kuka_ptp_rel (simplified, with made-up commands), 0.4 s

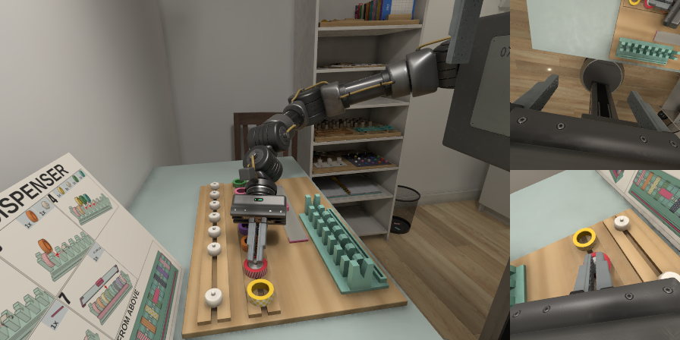R joints 71 27 -89 86 -30 8 -115, 594 8 50, 16 81 -56, 98 -19 0, 6. L joints 157 25 -117 123 -60 53 -172, 364 174 391, 0 0 -100, 0 -100 0, 110. Torso joints 704. Camera 607 422 389, -4 -93 -37, -100 6 -4

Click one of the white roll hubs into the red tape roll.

R: PTP_REL {A1 0.31, A2 0.17, A3 0.20, A4 0.63, A5 -0.21, A6 -0.41, A7 0.31}
R: GRIP(46.4)
L: PTP_REL {A1 0.03, A2 0.08, A3 0.06, A4 0.16, A5 0.05, A6 -0.05, A7 0.15}
